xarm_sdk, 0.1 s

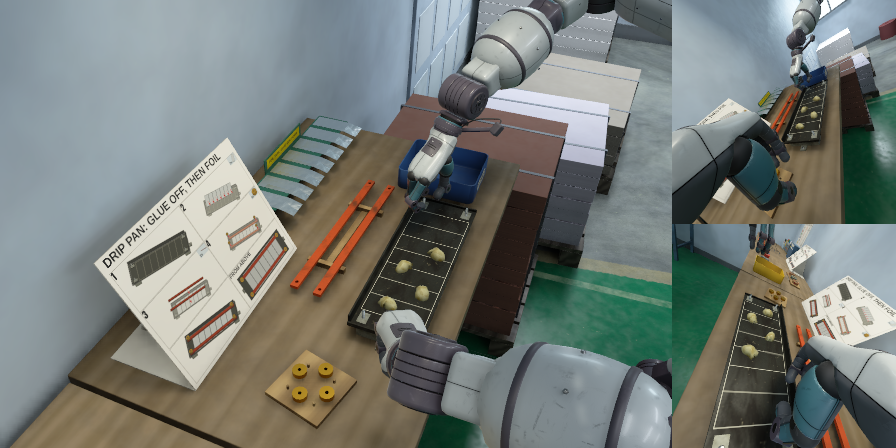R 693 -10 85, -2 -4 -100, 43 90 -5, 20, tips 24 30 133, 25 86 135, 9 55 93. L 582 517 163, 10 -14 -99, -57 81 -17, 34, tips 21 -31 153, 30 -85 155, 6 -85 154. Base. Camera 425 1113 962, 31 -71 -64, -92 -40 0
right.set_servo_cartesian([692.7, -9.9, 84.9, -177.2, -0.2, 154.3])
right.set_gripper_position(140)
right.move_thumb(23.8, 30.2, 133.3)
right.move_index(25.4, 85.5, 134.6)
right.move_middle(8.5, 54.7, 92.6)
left.set_servo_cartesian([582.5, 517.1, 163.3, -170.1, -0.1, -144.9])
left.set_gripper_position(242)
left.move_thumb(21.5, -30.9, 153.3)
left.move_index(29.8, -85.2, 154.9)
left.move_middle(5.9, -85.2, 154.4)
base.move(0.0, 0.0, 0.0)

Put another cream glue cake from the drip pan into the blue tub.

right.set_servo_cartesian([675.2, 40.3, 82.9, -177.6, 0.1, 151.8])
right.set_gripper_position(144)
right.move_thumb(23.9, 30.1, 133.3)
right.move_middle(8.5, 54.7, 92.7)
left.set_servo_cartesian([582.4, 517.1, 163.3, -170.1, -0.1, -144.9])
left.set_gripper_position(243)
left.move_thumb(21.7, -30.9, 153.4)
left.move_index(29.8, -85.5, 155.0)
left.move_middle(5.9, -85.4, 154.5)
